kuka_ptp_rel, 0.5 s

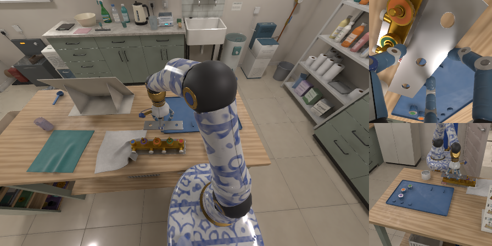R joints -31 24 0 104 1 53 32, 444 233 1010, 0 1 -100, 100 -4 0, 67, tips 0 -49 146, 32 20 146, -33 20 146. Torso joints 573. Base. Head -4 54. Camera 13 146 1588, 59 -4 -81, -7 -100 0

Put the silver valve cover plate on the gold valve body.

PTP_REL {A1 -4.23, A2 1.38, A3 0.73, A4 -2.32, A5 -0.81, A6 1.02, A7 6.03}
GRIP(52.3)
